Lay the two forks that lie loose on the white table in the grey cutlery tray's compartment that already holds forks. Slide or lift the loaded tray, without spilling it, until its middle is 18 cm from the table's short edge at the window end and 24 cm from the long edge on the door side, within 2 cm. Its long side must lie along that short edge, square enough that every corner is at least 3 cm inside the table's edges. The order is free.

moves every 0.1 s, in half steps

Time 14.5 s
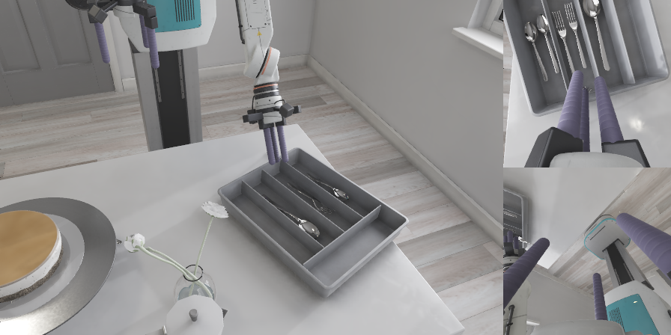C540 R437597462500600500406500465116e349511501 L522655441520582446421481442022e492520526

L510468496511484509500
L513468494512482511500
L518476487515482511500
L522482480516480512500e508516485
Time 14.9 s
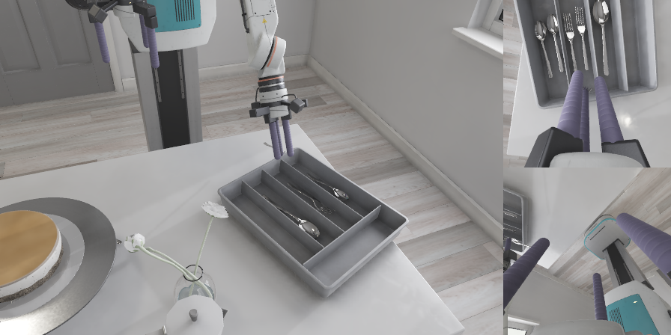C540 R437597463500600500406500465116e349511501 L525649439520587455429481432022e490518528

L525490477516478512500e515524478
L530496476516478512500e517532471
L530498473515478514500
L530500471515478514500
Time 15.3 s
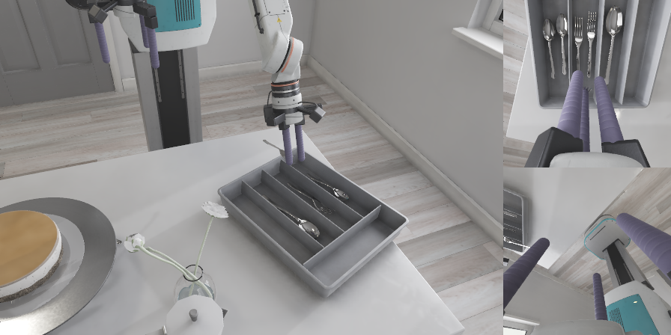C540 R437597462500600500406500465116e349511501 L530648433517594470443484419022e494524522

L535506467513478512500
L539512460513480512500
L542518457512484511500
L542524460508488506500
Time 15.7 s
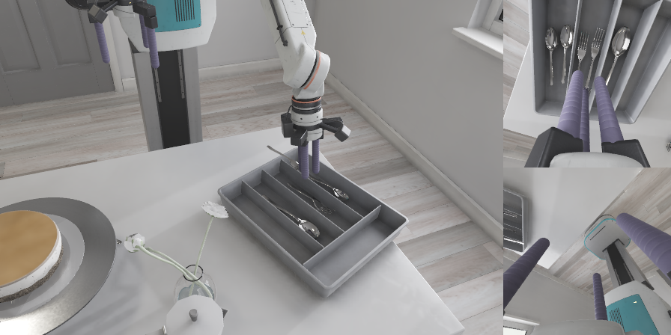C540 R437597462500600500406500465116e349511501 L539650423511598485460490409022e503538514

L539524463505490503500
L533520468503492503500
L524516476503496503500
L513508488501498501500
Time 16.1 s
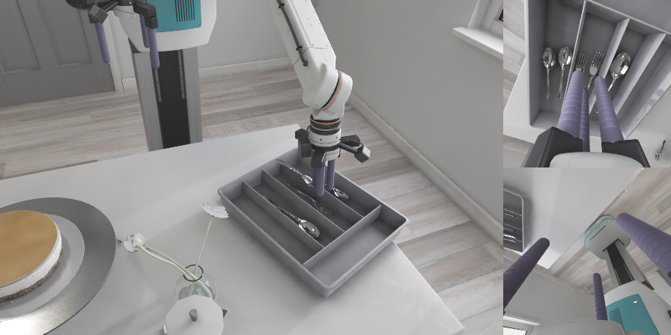C540 R437597462500600500406500465116e349511501 L547656416509599490465493406022e511554509

hold
L500496503
hold
hold
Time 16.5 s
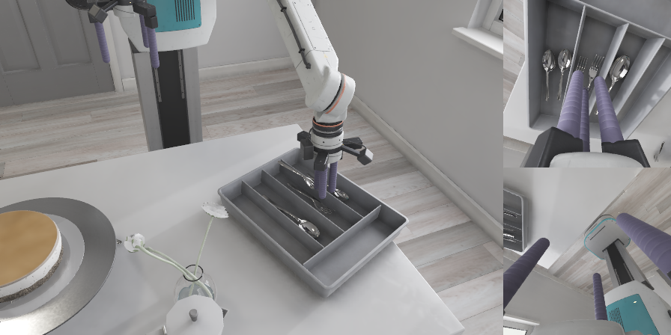C540 R437597463500600500406500465116e349511501 L547656415509599490466493406022e511555508

hold
hold
hold
L498498504
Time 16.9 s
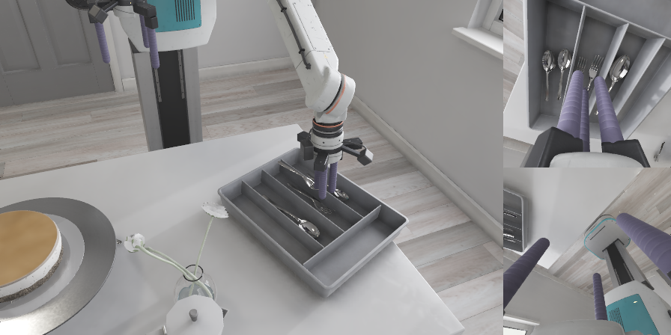C540 R437597462500600500406500465116e349511501 L547656415509599490466493406022e511555508

hold
hold
L499512499
L499528496
L501540499
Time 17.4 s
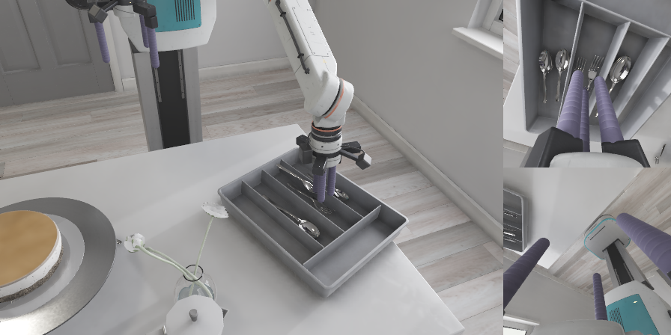C540 R437597463500600500406500465116e349511501 L547658415509599490466494406022e511558507

L501540501
L500534503
L499526501
L499520501
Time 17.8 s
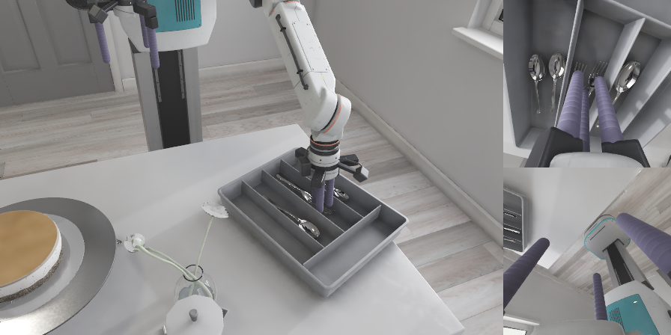C540 R437597462500600500406500465116e349511501 L547667414509599490466493406022e512564506

L498518504
L500508503
L501500504500500500510
L500498506500500500506
